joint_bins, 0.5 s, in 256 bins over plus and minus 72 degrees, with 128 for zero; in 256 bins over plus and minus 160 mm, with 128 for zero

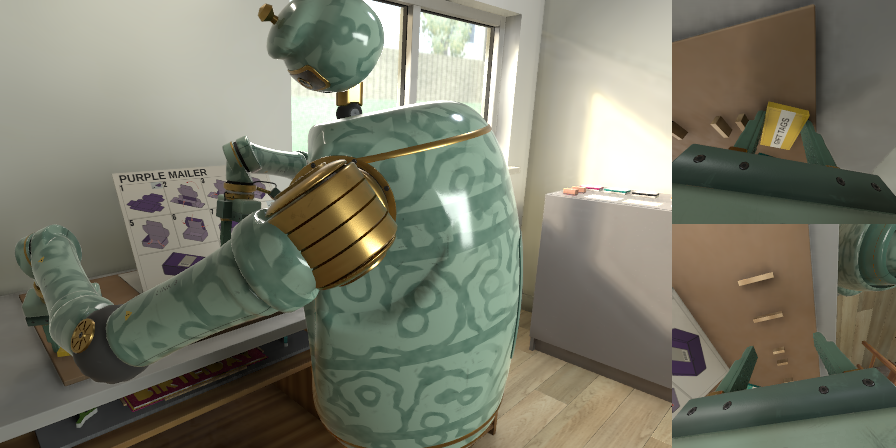R joints 79 68 -62 137 126 -114 54, 384 -253 143, 8 10 -99, -77 64 0, 79. L joints 66 -2 -45 62 75 -104 10, 616 -28 24, 15 -31 -94, 90 43 0, 50. Torso joints 244. Base. Camera 28 668 440, 14 -96 -23, -99 -14 1

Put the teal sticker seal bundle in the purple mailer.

128 127 128 128 128 128 129 183 138 130 132 140 146 103 150 93 128 128 128 128
